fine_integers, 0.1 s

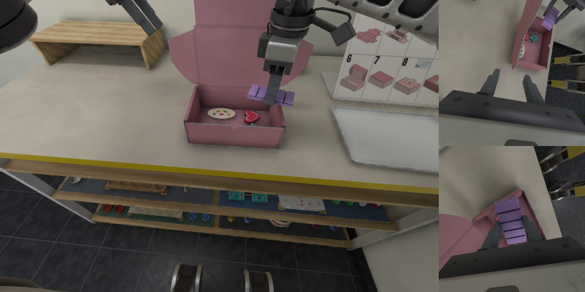R 475 -81 137, 0 -1 -100, -96 28 0, 44. L 598 209 225, -5 -57 -82, -100 -3 8, 50. Base. Head 5 50. Camera 117 7 367, 64 6 -77, 9 -100 0
47525,-8147,13684,18777,-25139,91,4444,59829,20872,22458,18980,-17968,5165,4996,0,0,0,876,8720

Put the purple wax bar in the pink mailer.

47674,-4229,13161,20283,-23967,9,4176,59827,20899,22419,18981,-17952,5173,4996,14,2,0,903,8696
